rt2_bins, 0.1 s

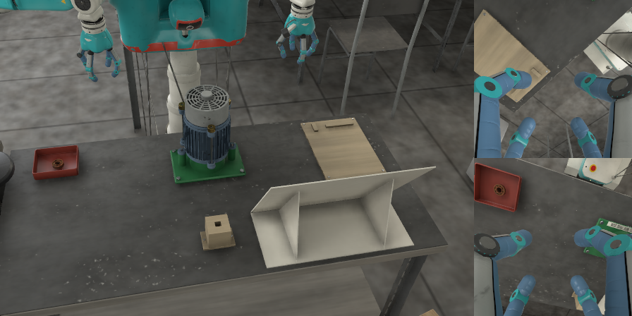R 392 -262 331, 0 -1 -100, 46 89 -1, 60, tips 0 -37 123, 37 0 123, 0 37 123, -37 0 123. L 375 296 328, 1 0 -100, 2 -100 0, 60, tips 0 37 123, 37 0 123, 0 -36 123, -36 0 123. Base. Camera 1606 -150 1118, -71 16 -69, 19 98 4

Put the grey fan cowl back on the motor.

1 128 128 128 128 128 128 134 128 128 128 128 128 128 128 128 128 128 128 128 128 128 128 128 128 128 134 128 128 128 128 128 128 128 128 128 128 128 128 128 128 128
